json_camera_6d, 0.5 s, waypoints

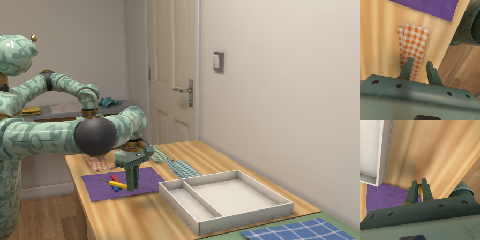R -147 207 1192, 0 98 20, -55 17 -82, 12. L -363 105 1567, 0 98 21, -92 8 -38, 35. Base. Camera 521, -1 -98 -21
{"right": {"position": [-0.147, 0.207, 1.192], "rotation": [0.836, 0.112, -0.538, -0.549, 0.170, -0.818], "gripper": 0.012}, "left": {"position": [-0.363, 0.105, 1.567], "rotation": [0.394, 0.191, -0.899, -0.919, 0.085, -0.385], "gripper": 0.035}, "base": [0.000, 0.000, 0.000]}

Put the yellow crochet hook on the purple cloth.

{"right": {"position": [-0.202, 0.190, 1.267], "rotation": [0.568, 0.178, -0.804, -0.823, 0.117, -0.555], "gripper": 0.009}, "left": {"position": [-0.363, 0.105, 1.567], "rotation": [0.394, 0.190, -0.899, -0.919, 0.085, -0.385], "gripper": 0.035}, "base": [0.000, 0.000, 0.000]}
